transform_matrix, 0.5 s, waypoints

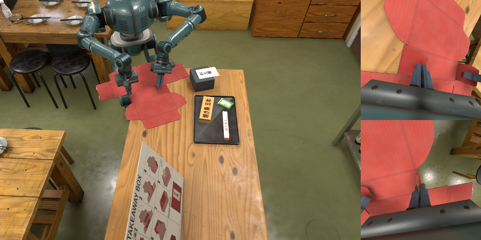R 604 -134 895, 0 -2 -100, 8 -100 2, 2. L 581 38 875, 44 -30 -85, 8 -92 37, 4. Base. Camera 1709 -184 1940, -61 19 -77, 30 96 0
right matrix: 0.997 0.083 -0.002 0.604 0.083 -0.996 -0.018 -0.134 -0.003 0.018 -1.000 0.895; gripper: 0.002
left matrix: 0.894 0.082 0.440 0.581 0.234 -0.924 -0.304 0.038 0.382 0.375 -0.845 0.875; gripper: 0.004
base: 0.000 0.000 0.000

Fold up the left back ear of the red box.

right matrix: 0.997 0.083 -0.001 0.605 0.083 -0.997 -0.004 -0.106 -0.001 0.004 -1.000 0.895; gripper: 0.000
left matrix: 0.899 0.075 0.431 0.582 0.227 -0.922 -0.314 0.060 0.374 0.380 -0.846 0.869; gripper: 0.007
base: 0.000 0.000 -0.001
